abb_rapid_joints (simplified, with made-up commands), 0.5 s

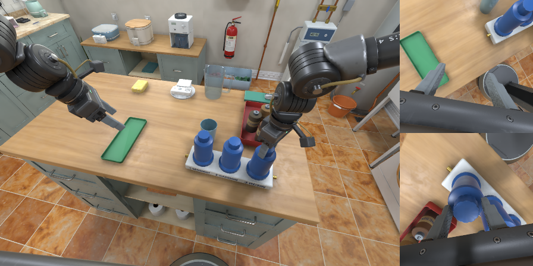R joints 117 22 -126 115 -57 13 -46, 477 -185 177, 0 0 -100, -71 70 0, 52. L joints 114 61 -100 125 -67 9 107, 485 295 269, 27 -33 -90, -77 -64 0, 74. Torso joints 844. Base. Head 5 49. Camera 128 7 637, 65 6 -75, 9 -100 0
T_ROB_R: MoveAbsJ [117.2,21.8,-126.3,115.3,-56.9,12.6,-46.2], v10, fine, tool0;
T_ROB_R: g_MoveTo 52.4;
T_ROB_L: MoveAbsJ [113.7,61.1,-100.3,124.9,-67.3,8.6,107.2], v10, fine, tool0;
T_ROB_L: g_MoveTo 73.8;
Set_torso [844.3];
Set_base [0.0,0.0,0.0];
Set_head [4.9,48.9];

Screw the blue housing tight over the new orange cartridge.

T_ROB_R: MoveAbsJ [117.0,22.0,-125.8,115.3,-57.5,12.6,-114.6], v10, fine, tool0;
T_ROB_L: MoveAbsJ [113.7,61.0,-100.3,124.8,-67.3,8.6,107.2], v10, fine, tool0;
